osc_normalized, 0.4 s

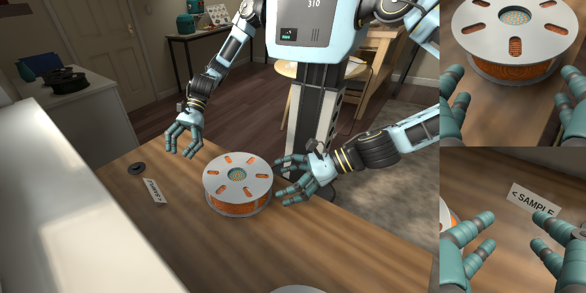R 618 -113 103, 74 24 -63, 37 -92 9, 40, tips 19 -27 131, 19 29 131, -19 29 132, -19 -29 131. L 483 165 55, 48 -69 -54, -82 -57 0, 104, tips 18 60 131, 19 -60 131, -19 -60 131, -19 60 131. Camera 847 344 478, -52 -61 -60, -71 70 -9

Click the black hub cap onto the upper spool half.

[0.376, -0.545, -0.098, 0.098, -0.013, -0.381, 0.32, 0.000, 0.000, 0.000, 0.000, 0.000, 0.000, 0.000, 0.000, 0.000, 0.000, 0.000, 0.000, -0.047, 0.199, 0.533, 0.087, 0.068, -0.123, -0.87, 0.000, 0.000, 0.000, 0.000, 0.000, 0.000, 0.000, 0.000, 0.000, 0.000, 0.000, 0.000]
